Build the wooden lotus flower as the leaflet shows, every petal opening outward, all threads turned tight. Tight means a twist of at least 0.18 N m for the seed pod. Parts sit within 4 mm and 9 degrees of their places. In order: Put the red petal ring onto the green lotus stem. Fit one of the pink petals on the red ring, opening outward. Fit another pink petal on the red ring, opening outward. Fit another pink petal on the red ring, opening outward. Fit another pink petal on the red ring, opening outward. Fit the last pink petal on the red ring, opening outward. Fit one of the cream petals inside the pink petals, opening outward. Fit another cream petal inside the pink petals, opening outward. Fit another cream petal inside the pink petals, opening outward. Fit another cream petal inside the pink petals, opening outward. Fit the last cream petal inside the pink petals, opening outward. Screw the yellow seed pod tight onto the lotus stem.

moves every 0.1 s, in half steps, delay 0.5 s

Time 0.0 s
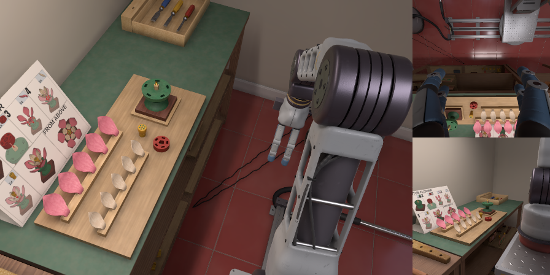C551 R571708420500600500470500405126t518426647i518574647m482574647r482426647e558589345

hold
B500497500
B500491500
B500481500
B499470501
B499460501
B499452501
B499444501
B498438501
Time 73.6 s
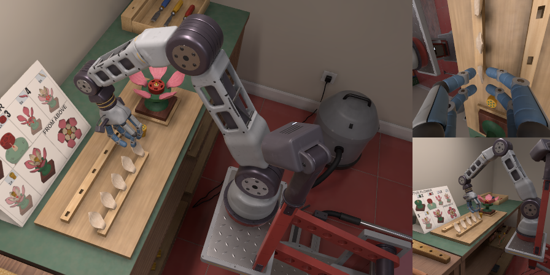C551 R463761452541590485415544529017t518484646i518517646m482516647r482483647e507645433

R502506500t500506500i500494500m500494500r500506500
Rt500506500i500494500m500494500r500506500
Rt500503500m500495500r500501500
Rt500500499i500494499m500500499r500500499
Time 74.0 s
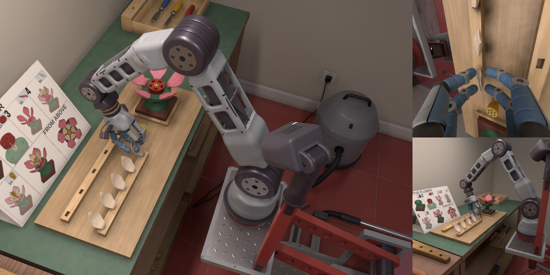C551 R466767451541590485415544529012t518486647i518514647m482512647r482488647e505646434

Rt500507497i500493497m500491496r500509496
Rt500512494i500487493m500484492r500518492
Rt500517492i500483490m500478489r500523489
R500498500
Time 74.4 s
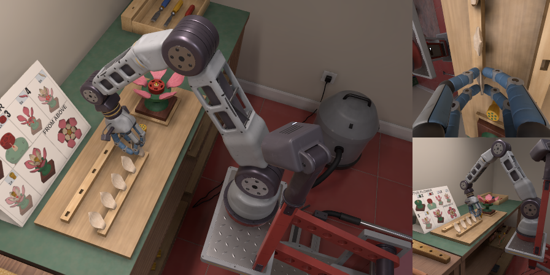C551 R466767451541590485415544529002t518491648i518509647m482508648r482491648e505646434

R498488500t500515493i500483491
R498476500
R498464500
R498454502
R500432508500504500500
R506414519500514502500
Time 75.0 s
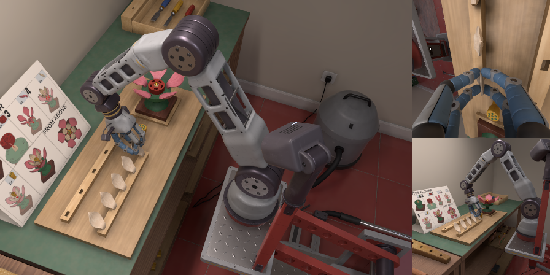C551 R466767451541590485415544529000t518492646i518507646m482507647r482493646e505646434

R516416550502540502500
R526432583502566502500
R532448602500580502500
R534456603500584502500
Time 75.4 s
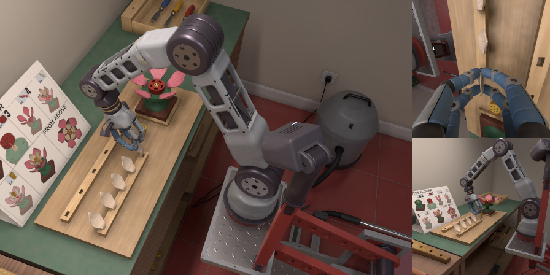C551 R466760451541590485415543530000t518493646i518507646m482507647r482493646e510642432

R532462602502584502500
R532464602502582502500
R531464600504582501500
R533464600504582501500
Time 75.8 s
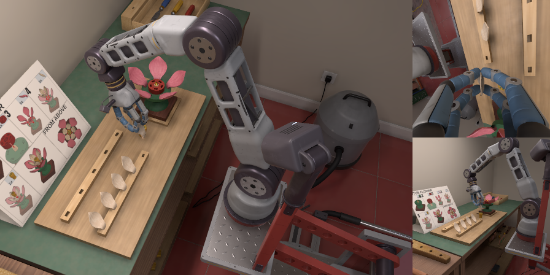C551 R469744463533591475428542556000t518493646i518507646m482507647r482493646e520639438

R533462600504582499500
R533464600504582499500
R530476594504578499500
R529486586504572499500
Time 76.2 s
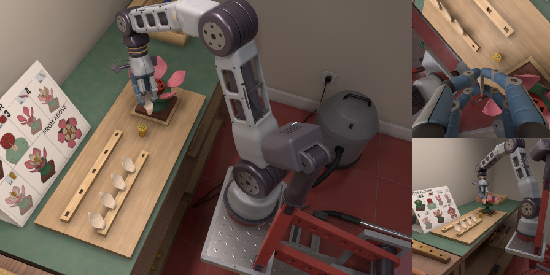C551 R475736483512592462470540587000t518493646i518507646m482507647r482493646e529638446

R522510571502558500500
R518530552502544500500
R510542529502526500500
R504540511
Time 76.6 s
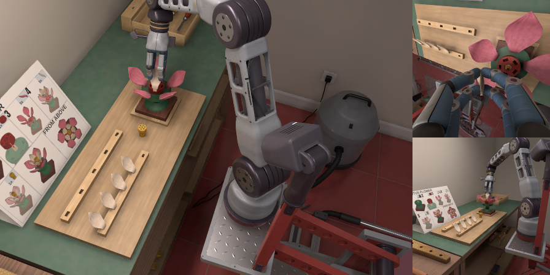C551 R481729503491593463523538590000t518493646i518507646m482507647r482493646e536638451

R500526502
hold
R500500500
hold
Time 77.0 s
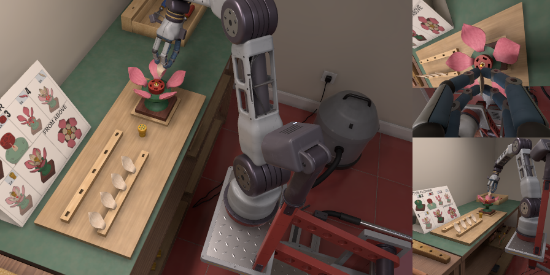C551 R485732516478593470555537575000t518493646i518507646m482507647r482493646e539639456

hold
hold
hold
hold
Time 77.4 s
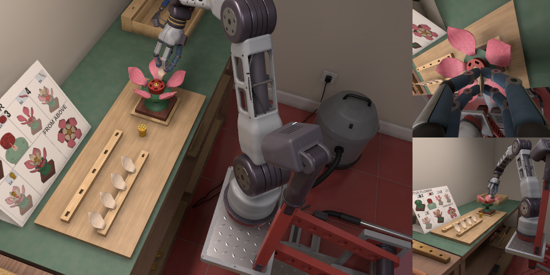C551 R485736517478593471556536574000t518493646i518507646m482507647r482493647e539640457

R500502500498502500500
R500506500496502503500
R500510502494500503500t501513494m500478488
R502512502494500503500
R500514502
R500512500
R500512500
R500512500
R500512500
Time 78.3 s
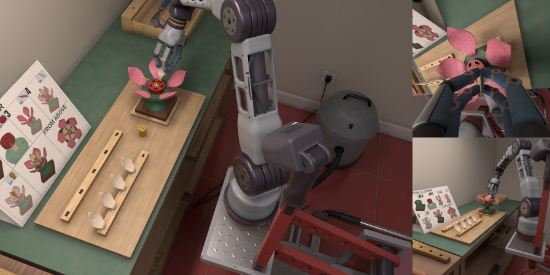C551 R485737517476592469556539573000t518493646i518507646m482507647r482493647e538641459

R500512500
R500508500
hold
hold
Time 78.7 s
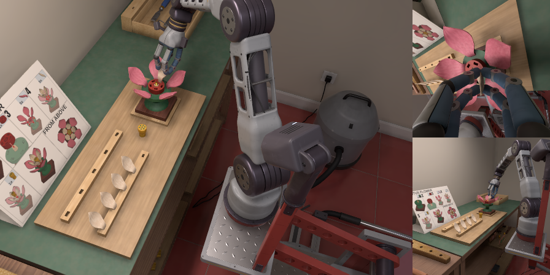C551 R485740517476592468556540573000t519493646i518507646m482507647r482492647e538642460

Rt500510496i500487494m500483492r500516493
Rt500503499i500495498m500494498r500506498
Rt500499500i500501500m500501500r500500499
Rr500500499
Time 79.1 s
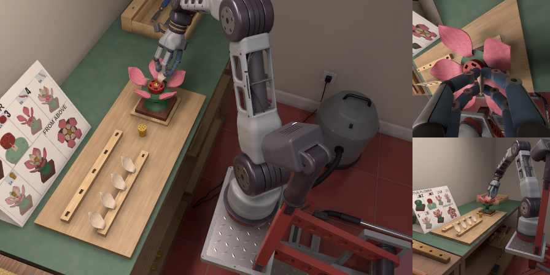C551 R485742517476592468556540573000t519493646i518507646m482507647r482492647e538642460

Rr500500499
Rt500499500i500501500m500500499r500499500
Rt500497500i500503500m500503500r500497500
Rt500493500i500507500m500508500r500493500
Ri500507500m500509500r500493500
